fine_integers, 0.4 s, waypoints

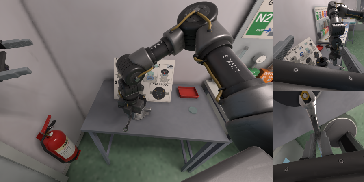R 457 -118 141, 0 0 -100, -65 -76 0, 12. L 554 181 476, 0 -100 4, -94 -1 -34, 110. Base. Camera 128 -28 636, 69 -25 -68, -34 -94 0
45731,-11794,14102,-29488,10815,0,1216,55423,18071,47577,9988,-14315,14845,11000,0,0,0

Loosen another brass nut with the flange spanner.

46176,-12046,14174,-29487,10855,-17,0,55424,18080,47576,9988,-14318,14844,11000,12,-1,-4
